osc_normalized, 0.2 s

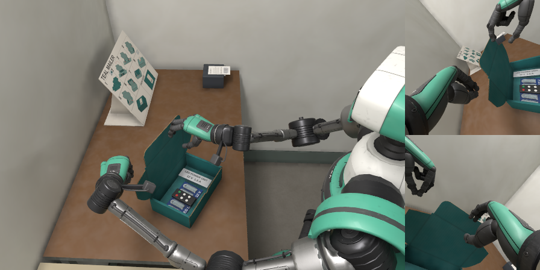R 568 19 295, 63 1 -78, 78 1 63, 40, tips 15 19 125, 24 74 125, 6 74 125, -10 40 66, -21 39 60. L 638 200 266, 19 -30 -94, -53 77 -35, 0, tips 15 -41 125, 24 -51 126, 7 -51 126, -10 -40 66, -21 -39 60. Base. Camera 148 605 1028, 35 -61 -71, -88 -48 -2

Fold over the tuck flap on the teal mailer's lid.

[0.155, -0.004, 0.064, 0.003, -0.012, -0.011, 0.18, 0.000, 0.000, 0.000, 0.000, 0.000, 0.000, 0.000, 0.000, 0.000, 0.000, 0.000, 0.000, 0.000, 0.000, 0.000, 0.000, 0.000, 0.000, 0.000, 0.000, 0.000, 1.00, 0.009, -0.091, -0.040, -0.012, 0.045, -0.019, -0.004, 0.039, -0.025, 0.000, -0.001, -0.014, 0.002, 0.000, -0.017, 0.000, 0.000, 0.000]
